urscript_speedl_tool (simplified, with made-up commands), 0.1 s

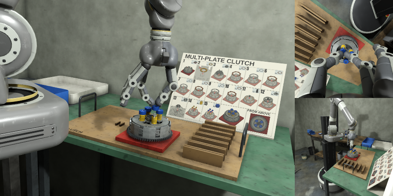R 38 206 781, 0 100 0, -100 0 -9, 0, tips 0 -13 176, 30 95 176, 0 10 178, -30 95 176. Camera 360, 2 25 97, 100 -7 0

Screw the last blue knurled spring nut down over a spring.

speedl(in_tool([0.000, 0.000, 0.000, 0.00, 0.00, -0.23]), a=5)
rq_move(255)
set_thumb([0.000, 0.000, 0.000])
set_index([0.000, 0.000, 0.000])
set_middle([0.000, 0.000, 0.000])
set_ring([0.000, 0.000, 0.000])
